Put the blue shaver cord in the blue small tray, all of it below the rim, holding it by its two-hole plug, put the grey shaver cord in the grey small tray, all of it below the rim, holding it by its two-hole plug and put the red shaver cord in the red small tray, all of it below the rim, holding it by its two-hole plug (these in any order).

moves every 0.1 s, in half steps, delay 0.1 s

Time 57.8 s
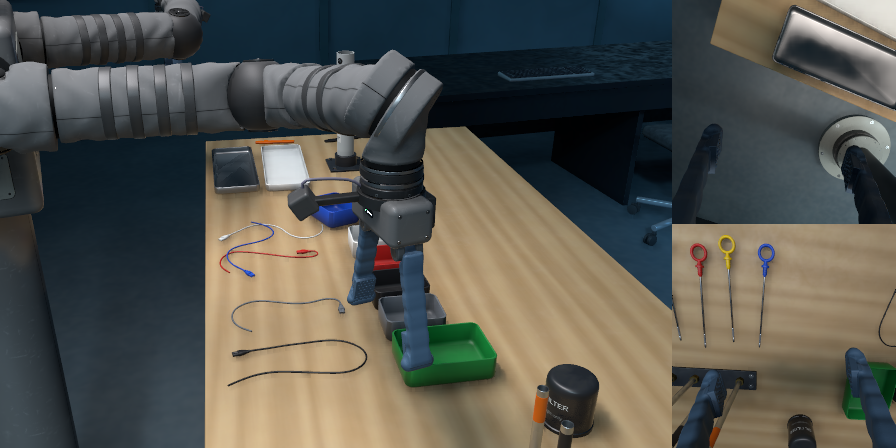C525 R516616414500600500462500592124e477567485 L399616698500600500538500407124e421570620

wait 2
R499498497
R500496496497496501500
R499494493495494502500
R500492491493490501500e498512504
R500490489490488502500e498518504
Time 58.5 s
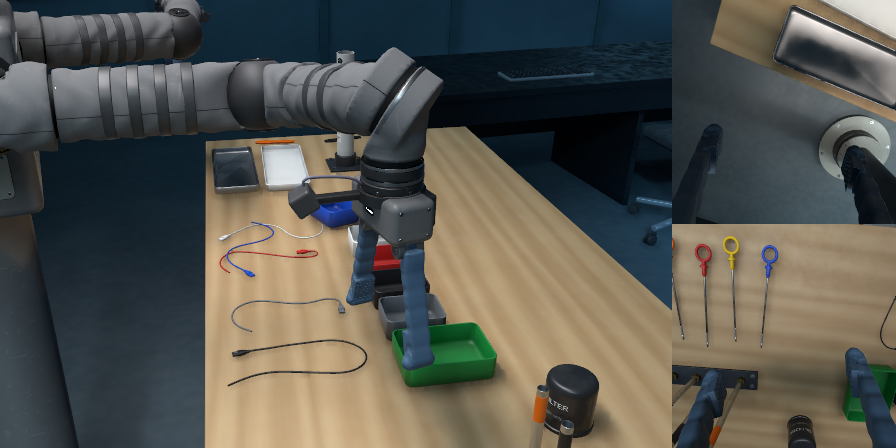C525 R516615413499600498460501592124e477567485 L399616698500600500538500407124e421570620

R499486487488486503500e498522504
R500482485485484504500e498522504
R500478485482480505500e498524506
R501474483481476505500e496526505
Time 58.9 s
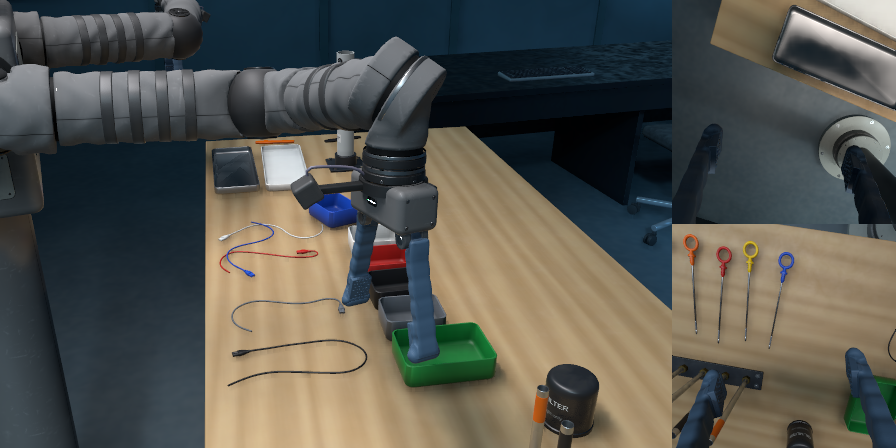C525 R516613411498600491452507587124e476570486 L399616698500600500538500407124e421570620

R503472484479474508500e496530505
R503468484476470509500e496534505
R504466486474468510500e493536506
R505462489473464512500e492540508
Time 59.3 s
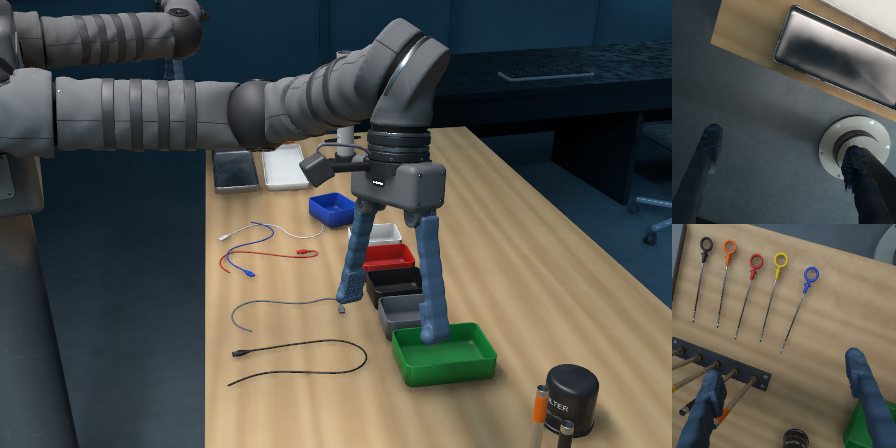C525 R516608408496597477438515577124e476575486 L399616698500600500538500407124e421570620

R507460494471462516500e491542507
R509458500470460520500e491544507
R513456506466458522500e488548508
R514454513465456524500e486552507
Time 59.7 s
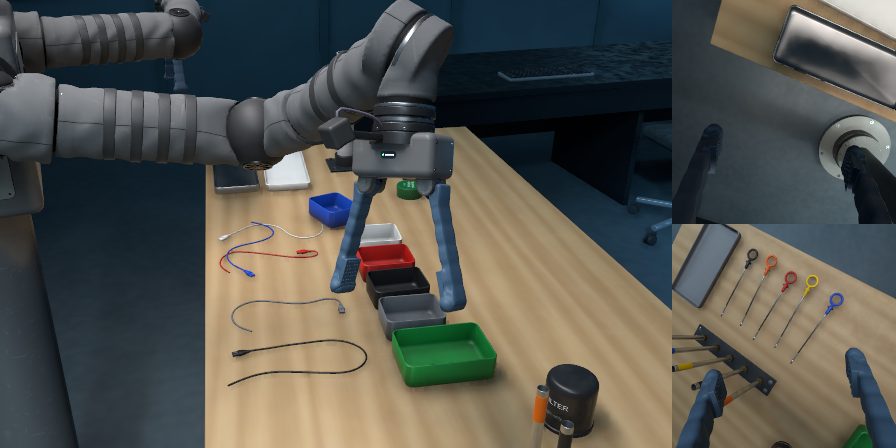C525 R518601407494591460421520558124e475582488 L399616698500600500538500407124e421570620

R517454521464452528500e483554508
R520454530462450532500e482556507
R522456540463448536500e479560508
R523460552461448540500e475562507
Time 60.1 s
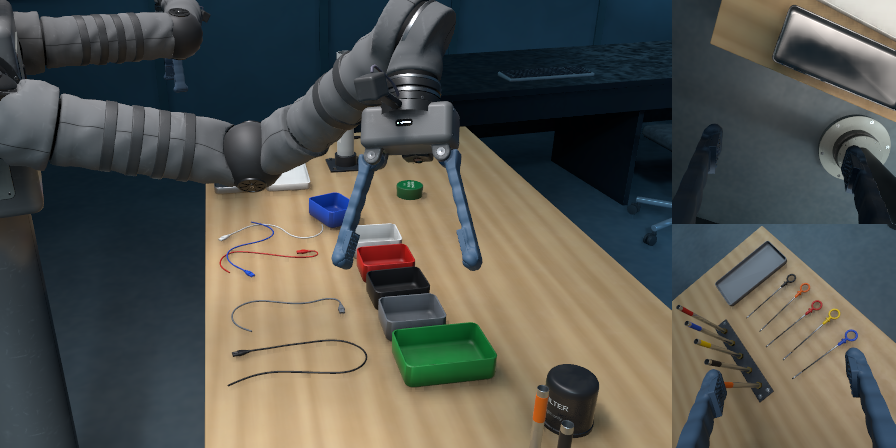C525 R521593411494579440405515529124e472591489 L399616698500600500538500407124e421570619

R525464563459446543500e473564506
R526470577458446547500e468568508
R526478590456446551500e465568506
R525488603454446556500e460570507
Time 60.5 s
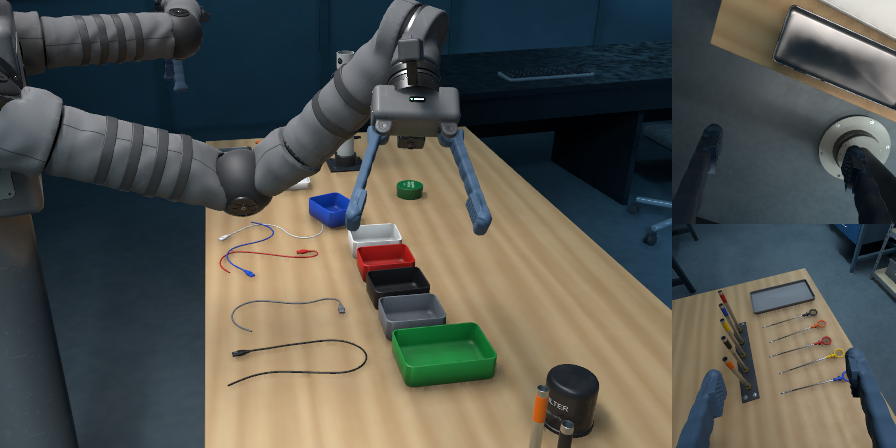C525 R525587422498561421400492496124e467602491 L399616698500600500538500407124e421570619

R522498614452446560500e456572505
R519508626451446564500e452574505
R513520636448446565500e447574501
R509532641445446566500e445576496
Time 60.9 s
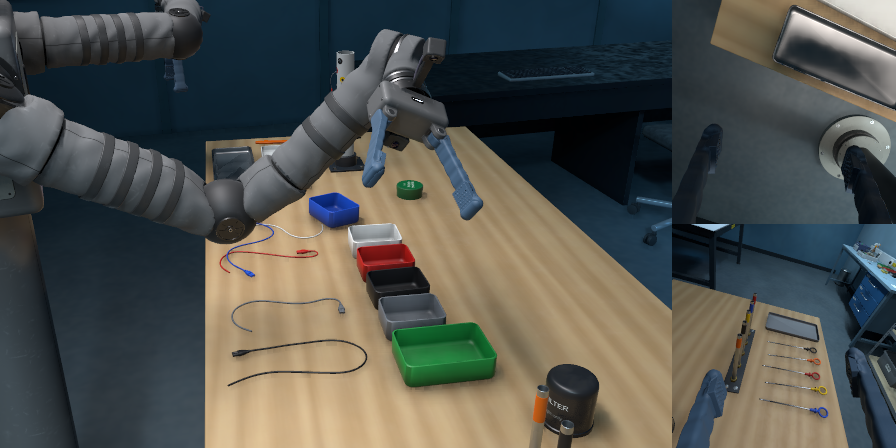C525 R529586442509537408416454473124e460614492 L399616698500600500538500407124e421570619

R508546637445448561500e444576482
R514560619446448553500e451574457
R530570583453446538500e464568417
R547570533467448521500
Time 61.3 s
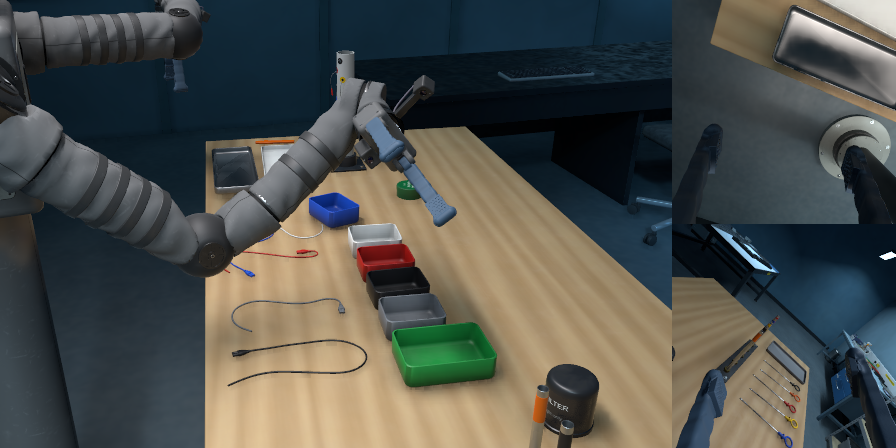C525 R531594465530513405447420473124e451626489 L399616698500600500538500407124e421570619

R562562488483452504500
R570552460499456493500
R567546451507458488500
R562544448514458489500
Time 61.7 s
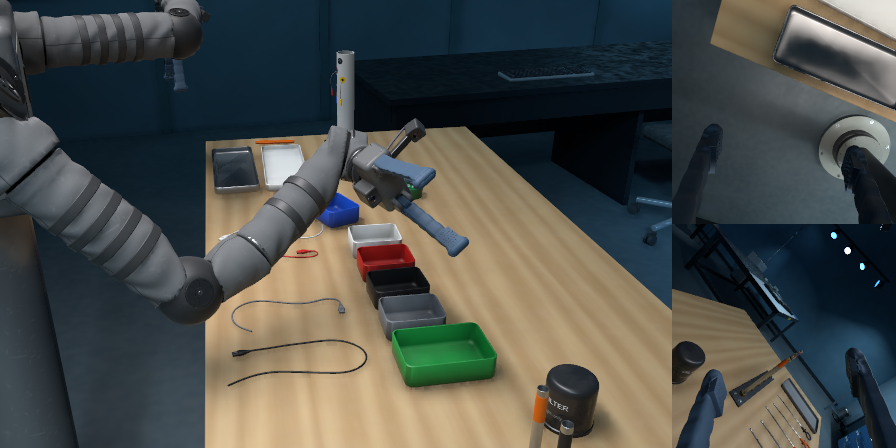C525 R540605464554504416458415469124e449634468 L399616698500600500538500407124e421570620

R554546451517458492500e500478343
R545548456518456493500e496466339
R535544465522456490500e489452338
R522532475525454483500e483446344
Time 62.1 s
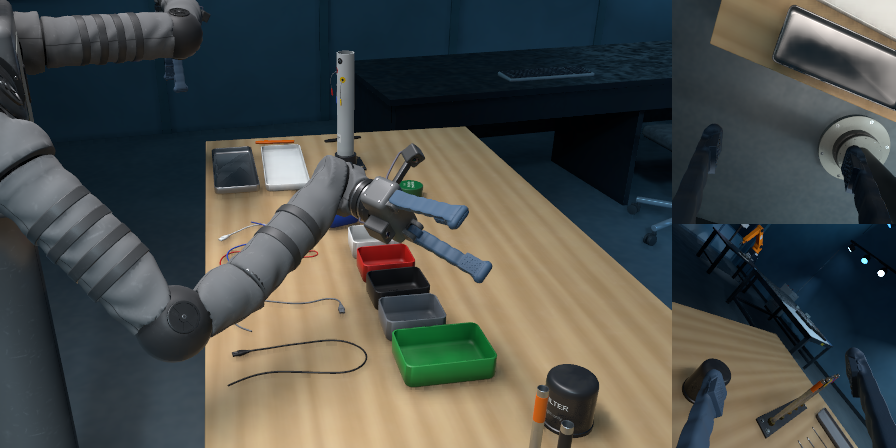C525 R549613457573507432464420453124e449631442 L399616698500600500538500407124e421570620

R512510492527454473500e480442360
R502488512529454464500e477442381
R494470534531452459500e479446404
R487458555534448456500e479450419
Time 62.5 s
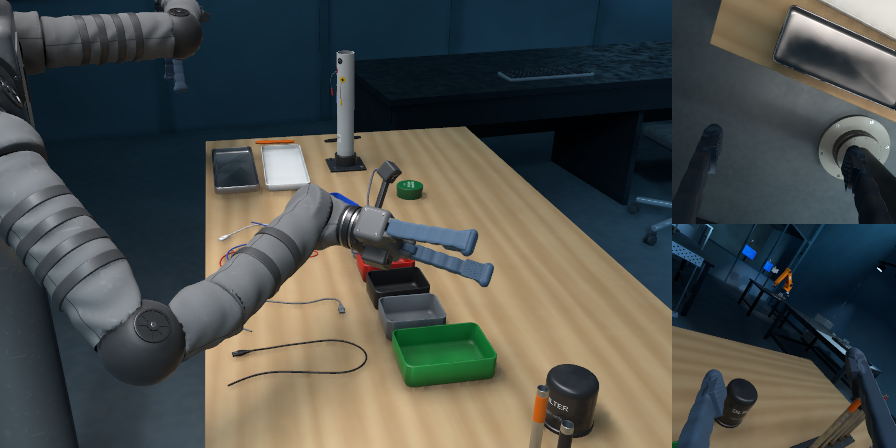C525 R551615456589501455467434433124e446623419 L399616698500600500538500407124e421570620

R479452574535442459500e480454430
R469448596535434461500e481456439
R457448619530426467500e485456445
R443452645520416474500e488454451
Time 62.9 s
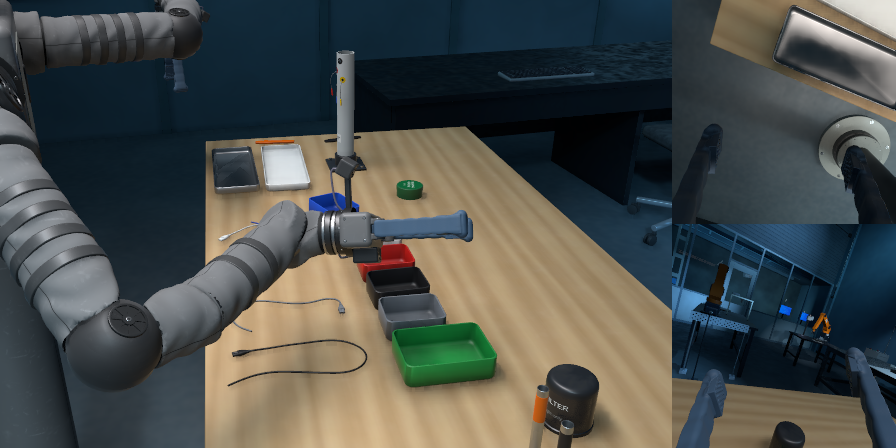C525 R547608469598485486480456412124e443615407 L399616698500600500538500407124e421570620

R435460664502412481500e495454461
R434468672480416485500
R436476666460424482500
R440482659445434476500
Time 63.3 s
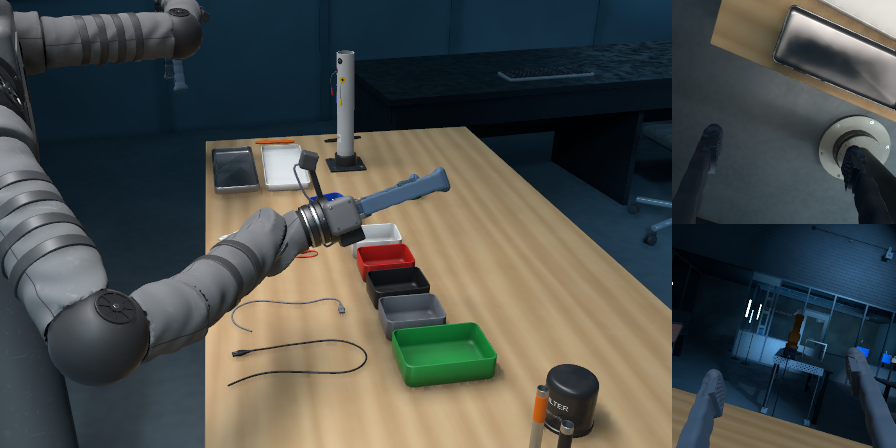C525 R537601496591475532519456412124e442608400 L399616698500600500538500407124e421570620

R441488647435442469500
R443494637429446463500e526476509
R442500623428448456500e528478512
R440506609427450451500e529480515
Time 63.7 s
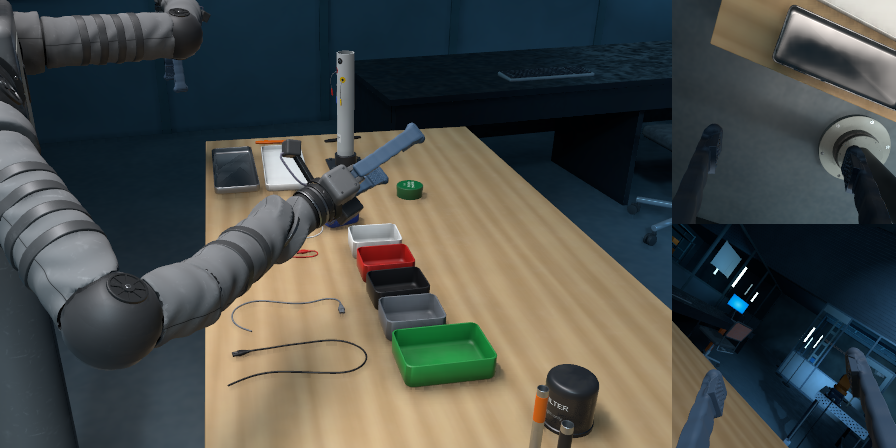C525 R527600521570480569533424444124e445603401 L399616698500600500538500407124e421570619

R437514595429452447500e529476515
R436520581432452446500e528476516
R436528566434452447500e528476516
R439534550438452447500e528476516
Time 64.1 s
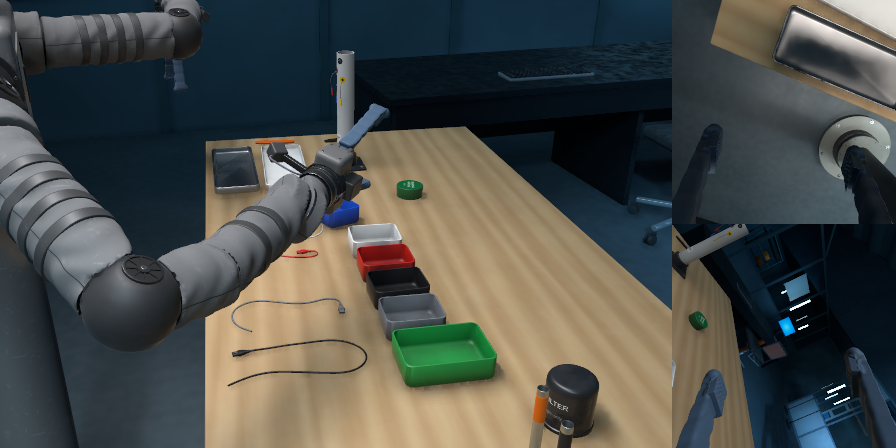C525 R516603537544497590517402488124e450600403 L399616698500600500538500407124e421570619

R443540536440452448500e526476516
R444542524444452447500e525476517
R450544511446452448500e525474517
R453546497447452451500e524472515
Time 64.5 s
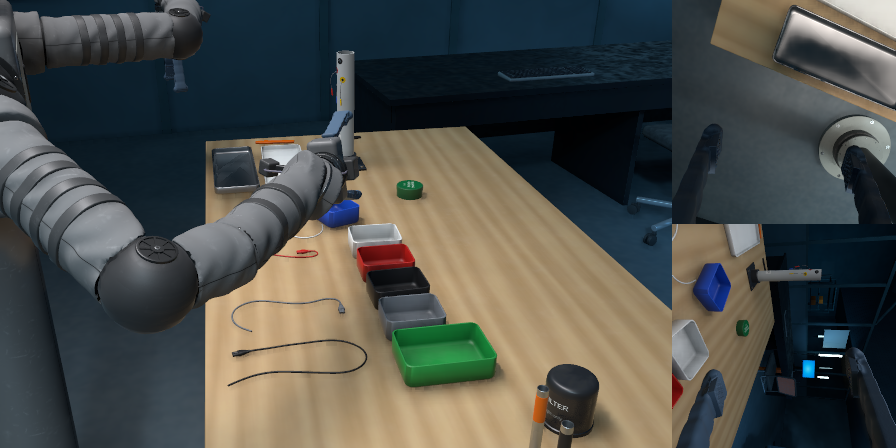C525 R506610543520520596484404523124e454596406 L399616698500600500538500407124e421570619

R463544486449452452500e522472514
R467544475452452455500
R473542467453452458500
R478540460455454459500
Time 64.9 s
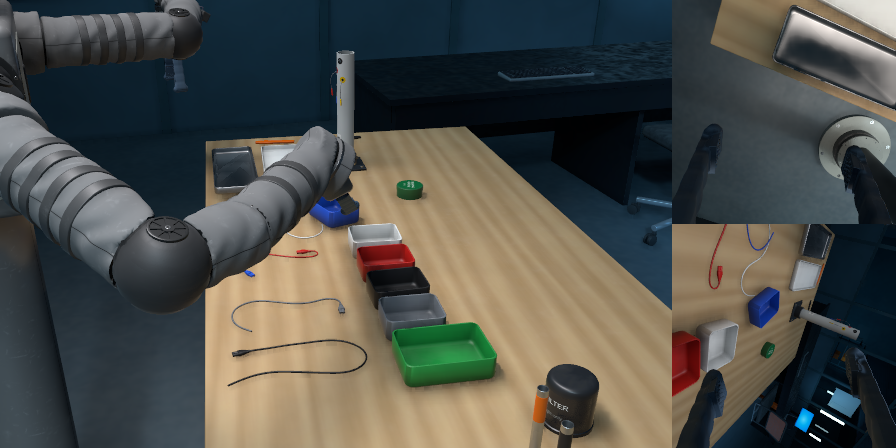C525 R500618541503544590450423539124e458592408 L399616698500600500538500407124e421570619

R485536454458456462500
R492534448459456463500
R496528444461458465500
R501524442462458468500
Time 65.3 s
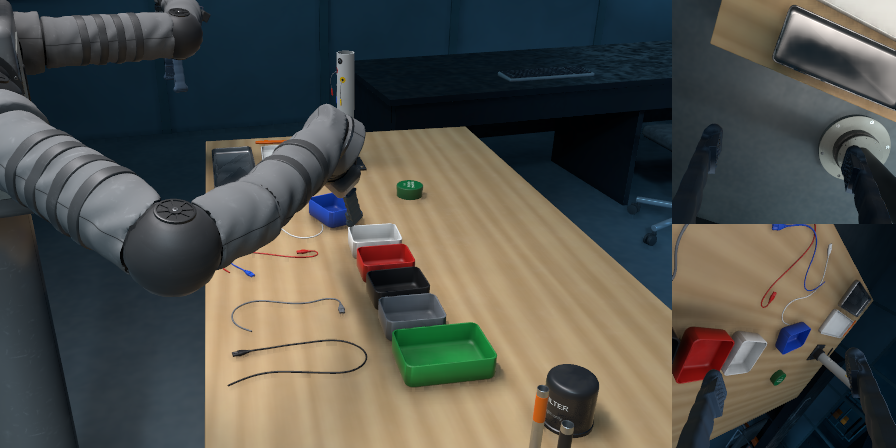C525 R497624533494565576424447539124e461588410 L399616698500600500538500407124e421570619

R504518441465460470500
R508514440466462472500
R510510441467464475500
R512508442468466478500
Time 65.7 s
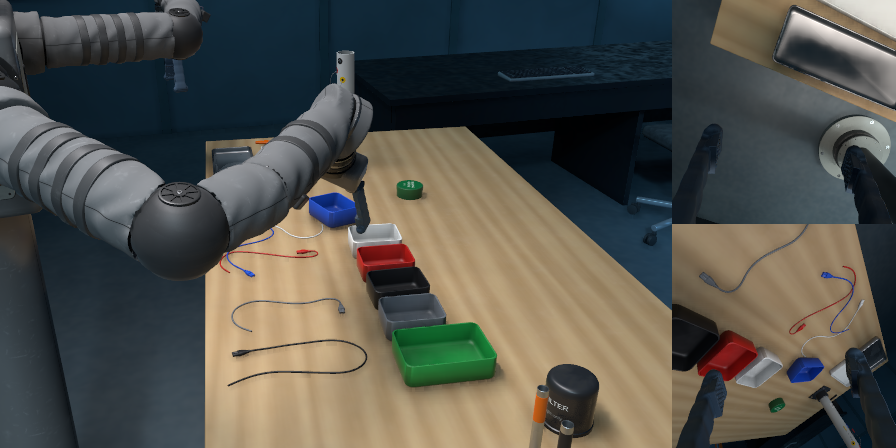C525 R498627522491580559409470528124e462583411 L399616698500600500538500407124e421570619

R516504444470468478500
R517502446472470479500
R516500448475472483500
R516498453477474483500
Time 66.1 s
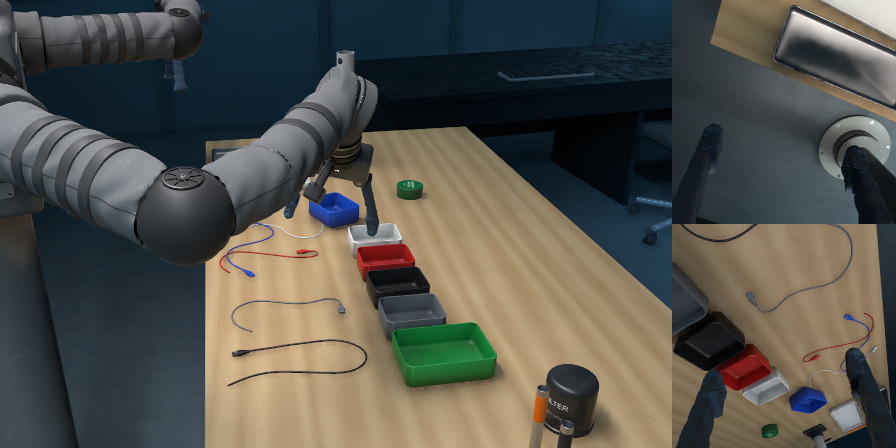C525 R500628513493590543402486514124e464580412 L399616698500600500538500407124e421570619

R515496454478476486500
R516492459480478487500
R516494463482482490500
R514494467484484491500
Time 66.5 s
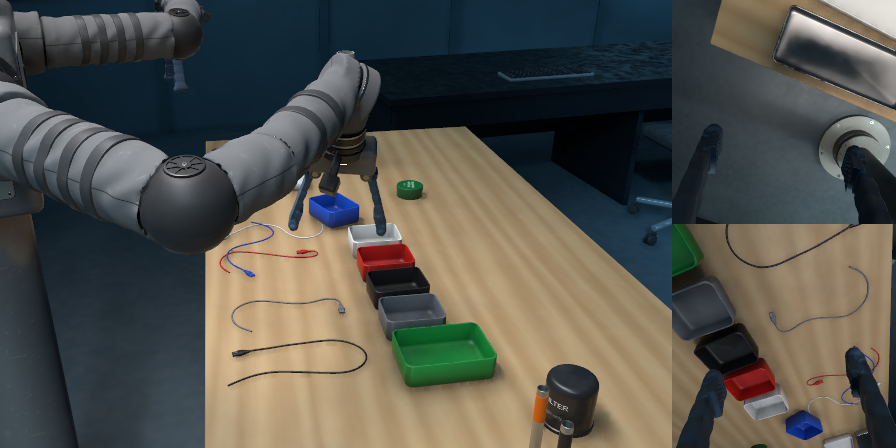C525 R503627505495595531400495501124e465577413 L399616698500600500538500407124e421570620

R512496472486486492500
R510494478490488493500
R508494482491492496500
R506496487493494497500
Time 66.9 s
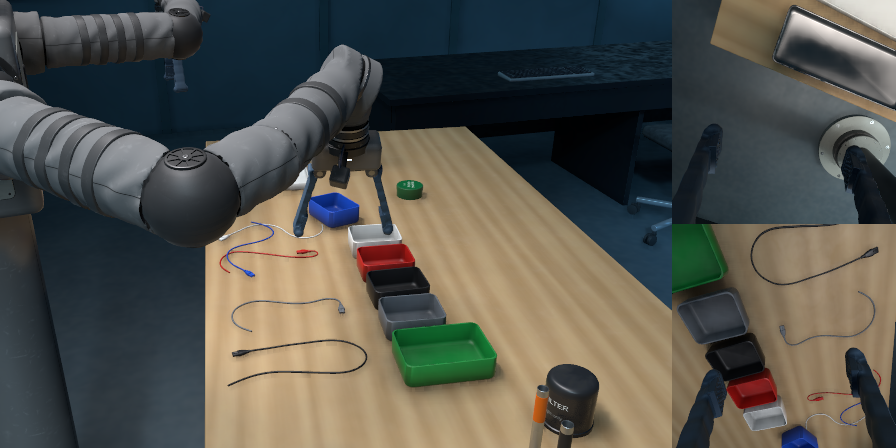C525 R505626501497597523400499493124e466575413 L399616698500600500538500407124e421570620

R504498491
hold
hold
hold
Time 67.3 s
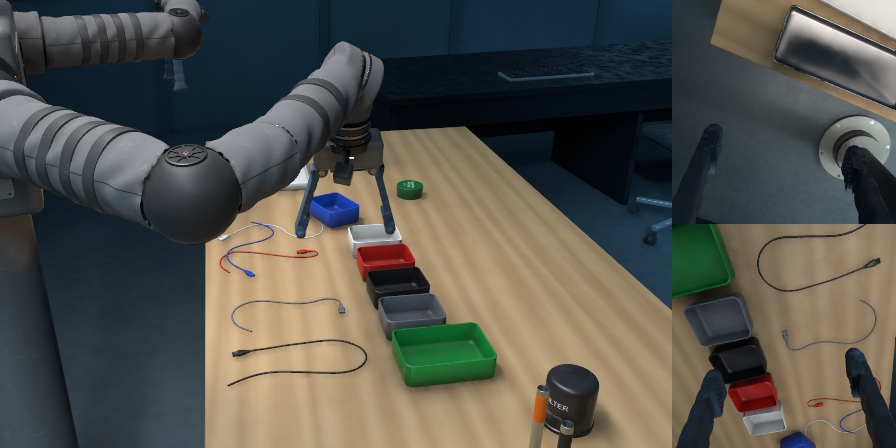C525 R506626499498598521400500491124e466574414 L399616698500600500538500407124e421570620

hold
R499514506502500501460
R499530513504500500460
R498554521506500501460
R498574525509500500500
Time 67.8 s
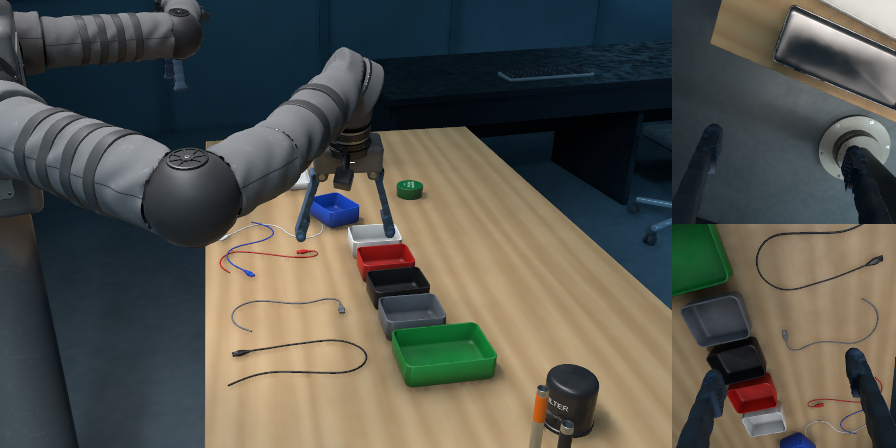C525 R506629500498598522400500491124e466575414 L399616698500600500538500407124e421570620

R497594532511500500460
R496606533513500501460
R497604532514500502460
R497592523513500499468
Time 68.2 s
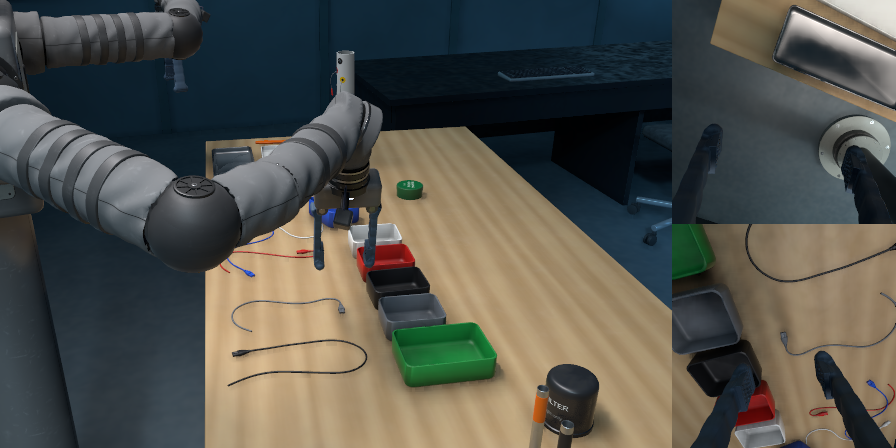C525 R505645505497596528400499491051e465583415 L399616698500600500538500407124e421570620

R498570514512500498500
R499550508509500500500
R500528504
hold
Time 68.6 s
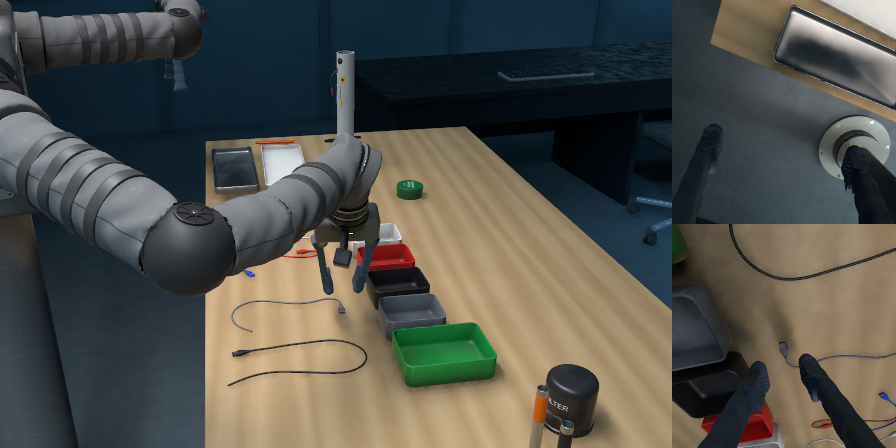C525 R505656508497594534400500490033e463591415 L399616698500600500538500407124e421570620

hold
hold
R499510508500500500491
R497522516
R495536526500498500500
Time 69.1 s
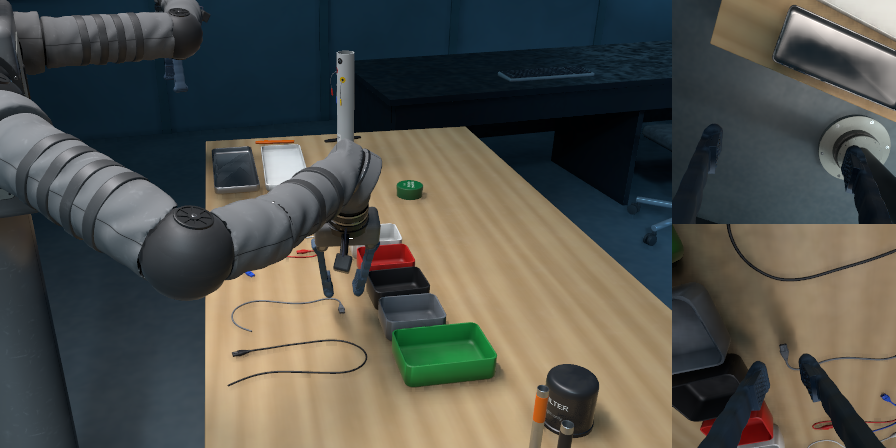C525 R505658508497594534400500490033e463592415 L399616698500600500538500407124e421570620

R496542529
R497542523
R498538514
R499532506
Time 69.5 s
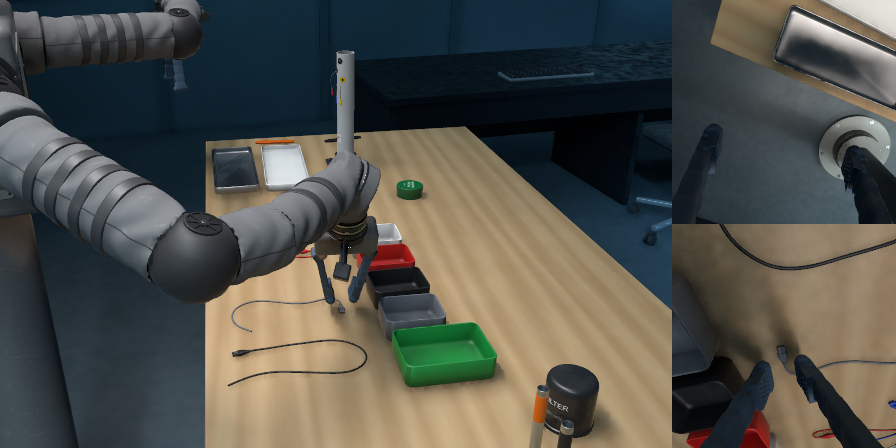C525 R504664513496594534401499489024e464596419 L399616698500600500538500407124e421570620

R499528502
R500518500
hold
hold
